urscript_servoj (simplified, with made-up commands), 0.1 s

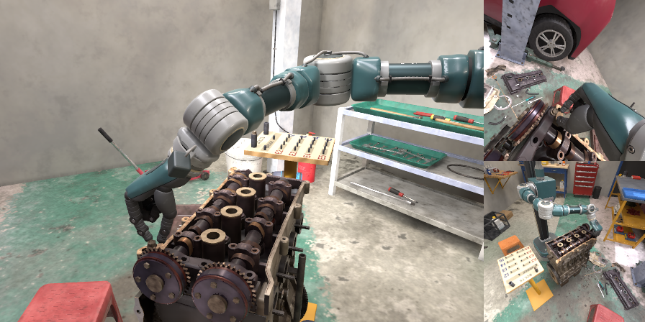R joints 88 2 -94 73 54 -70 71, 627 167 780, 0 0 -100, 99 14 0, 0, tips 15 35 125, 16 58 126, 7 43 75, -10 40 66, -22 39 60. Torso joints 518. Base. Camera 340 568 1102, 30 -88 -37, -95 -32 1
servoj([1.5308, 0.0355, -1.6439, 1.2759, 0.9399, -1.2286, 1.2342])
rq_move(254)
set_thumb([0.015, 0.035, 0.125])
set_index([0.016, 0.058, 0.126])
set_middle([0.007, 0.043, 0.075])
set_ring([-0.010, 0.040, 0.066])
set_little([-0.022, 0.039, 0.060])
set_torso([0.518])
set_base([0.000, 0.000, 0.0000])

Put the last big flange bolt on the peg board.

servoj([1.5309, 0.0348, -1.6435, 1.2764, 0.9398, -1.2326, 1.2387])
rq_move(252)
set_thumb([0.015, 0.033, 0.124])
set_index([0.015, 0.060, 0.126])
set_little([-0.021, 0.039, 0.060])
set_base([0.000, 0.000, 0.0002])
